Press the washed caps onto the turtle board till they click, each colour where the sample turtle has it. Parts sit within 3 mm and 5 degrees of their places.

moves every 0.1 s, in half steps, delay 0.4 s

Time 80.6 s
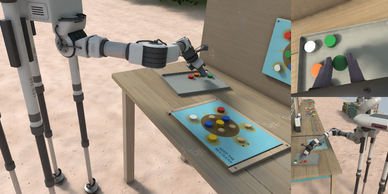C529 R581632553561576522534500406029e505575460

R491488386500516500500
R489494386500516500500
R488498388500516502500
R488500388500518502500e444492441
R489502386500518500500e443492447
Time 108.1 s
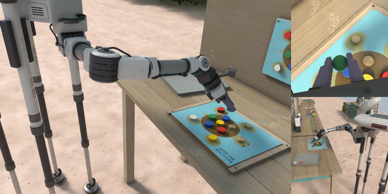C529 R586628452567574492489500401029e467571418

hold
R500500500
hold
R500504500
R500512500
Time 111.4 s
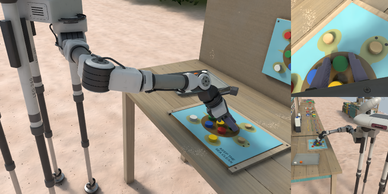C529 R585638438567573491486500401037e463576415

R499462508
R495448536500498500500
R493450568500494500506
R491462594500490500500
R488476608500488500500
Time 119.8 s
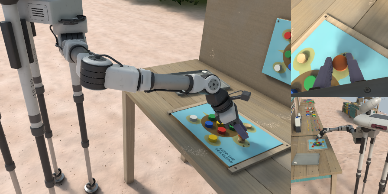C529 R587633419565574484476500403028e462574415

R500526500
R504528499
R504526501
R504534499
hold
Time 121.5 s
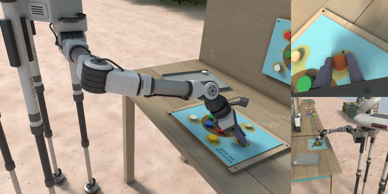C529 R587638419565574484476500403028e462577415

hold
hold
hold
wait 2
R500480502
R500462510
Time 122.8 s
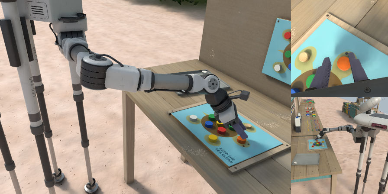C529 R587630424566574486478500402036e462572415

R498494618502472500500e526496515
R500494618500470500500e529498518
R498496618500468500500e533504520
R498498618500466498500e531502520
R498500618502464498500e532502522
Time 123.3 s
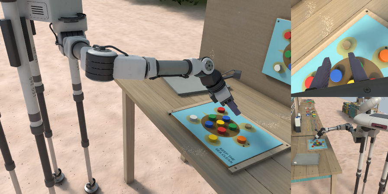C529 R588625450567574497496500400036e466569417

R498500618500464500500e538504527
R498500618500464500500
R496502617500464500500
R496502617502464500500
R496502617502464498500
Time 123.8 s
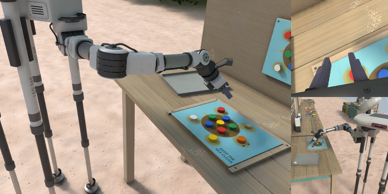C529 R588624483565574519528500404036e477569424

R496504617500466498500
R494506617500466500500
R494506617500466500500
R497506615502468498500
R497508615502470498500
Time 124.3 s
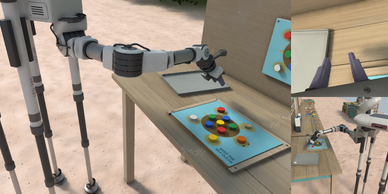C529 R587625514556573539557500418036e488573434

R495508613500470500500
R495512613500472500500
R495514613500476500500
R496516607502480500500
R496518595502486498500
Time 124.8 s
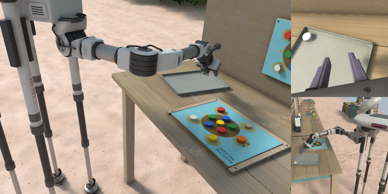C529 R587626541544573552576500435036e498577447

R497520569500492498500
R499520547
R502512521500500500500
R500504508
hold
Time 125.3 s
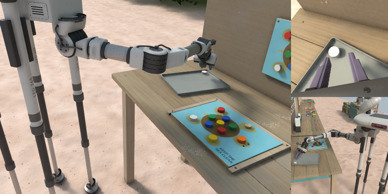C529 R586631571532572561588500453036e508583469

hold
hold
R503508505
R506518511
R506530513
R504534509
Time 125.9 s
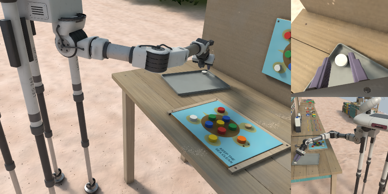C529 R586633575532572561588500453036e509584472

R504530503
R500520500
R500510500
hold
R500502500
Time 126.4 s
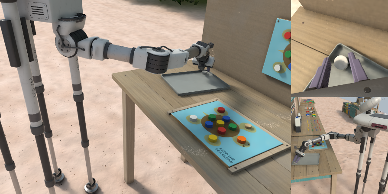C529 R587639577532573561588500453036e509587475

hold
R500500500500500500464
hold
R500500500
hold
hold
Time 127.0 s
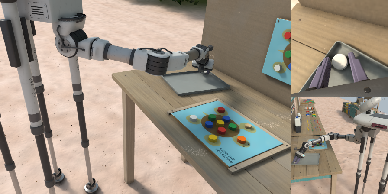C529 R587641577532572561588500453036e509588475

hold
R500496500
R500480498
R501458492
R505442464500506500500
R508438434500512500500
R512450405500518500500
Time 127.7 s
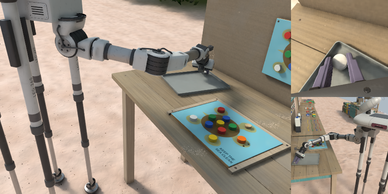C529 R587640577532572561588500453029e509587475

R514466391500524500500
R516480383500528500500
R516486381500530502500
R517490379500532502500
R517494379500534500500
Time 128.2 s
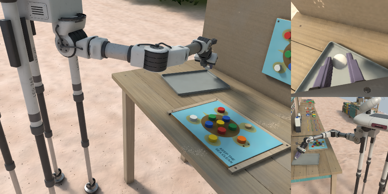C529 R589627562538572557583500445029e505579460

R514496381500536500500
R515498379500536500500
R515500379500536500500
R517502377500538500500
R515502379500538500500
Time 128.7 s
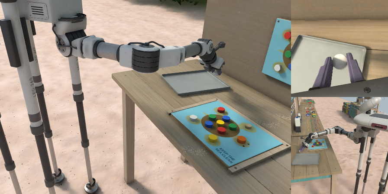C529 R592624534551573546567500426029e497574446

R515502377498538500500
R513504376498536500500e469490470
R513506376500536500500e469492472
R513508378500534500500e476500477
R513510378500532500500e477502479
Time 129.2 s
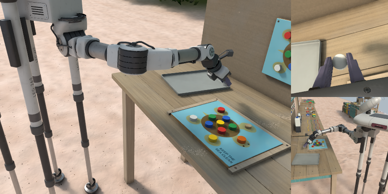C529 R596624500564572525536501407029e485570432

R513512378500530500500
R512514380500528500500
R511518388500524500500
R509522398498518500500
R506524422498510500500
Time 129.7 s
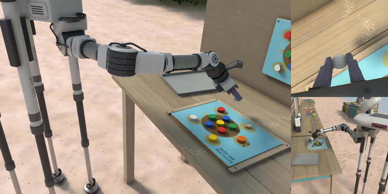C529 R599626468569572505506501400029e478569425

R505520450500504500500
R502512476
hold
hold
hold
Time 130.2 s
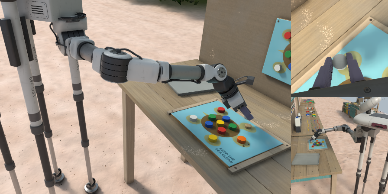C529 R601631443569572493490500400029e475574423

R500508500
R500514500
R500516500
R500514502
R500516500
R500518500
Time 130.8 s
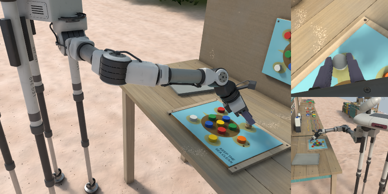C529 R601633441569572493490500401029e475575423

R502522500
R504526501
R504528501
R504534499
R504536499
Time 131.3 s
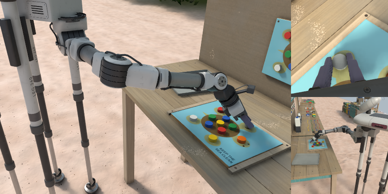C529 R601637441569572493490500401029e475577423

hold
hold
R502516500
R500500500
R500498500
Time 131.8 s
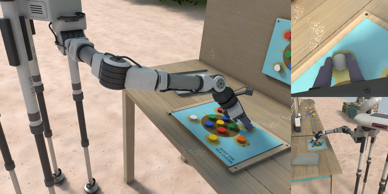C529 R601638441570571493490500400028e475578423

hold
hold
hold
hold
R500496500500500500510
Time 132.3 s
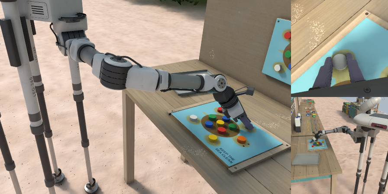C529 R601638441569572493490500400028e475578423

R500496500500500500508
hold
hold
hold
hold
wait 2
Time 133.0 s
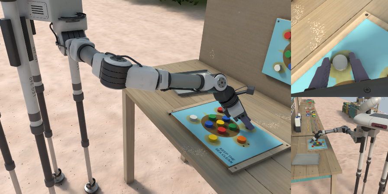C529 R601637441569572493490500400038e475577423

R500484500
R498464500
R493436503e491458494
R485420505500500500540e483448491
R470410511500500500540e474440487
R455414514500500502540
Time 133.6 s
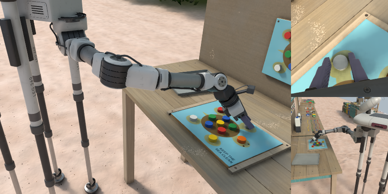C529 R601634441569572493490500401036e475575423

R444422516500500500540
R442436518500500500540
R450458515500500500540
R466474510500500502540
R482488507500500500534
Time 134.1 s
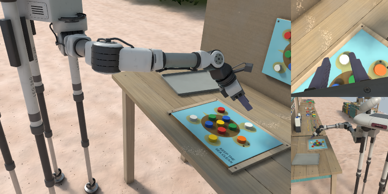C529 R592613443569572493490500401053e467561419

hold
hold
hold
hold
hold
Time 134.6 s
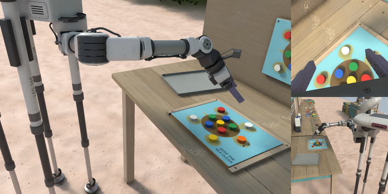C529 R584606446569572493489500401110e461556417

hold
hold
hold
hold
hold
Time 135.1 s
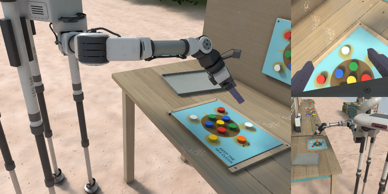C529 R584606446569572493490500401110e461556417

hold
hold
hold
hold
hold
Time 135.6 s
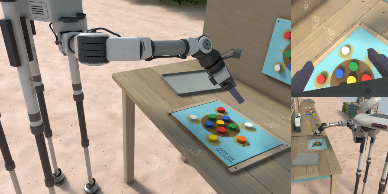C529 R584606446569572493490500401110e461556417

done
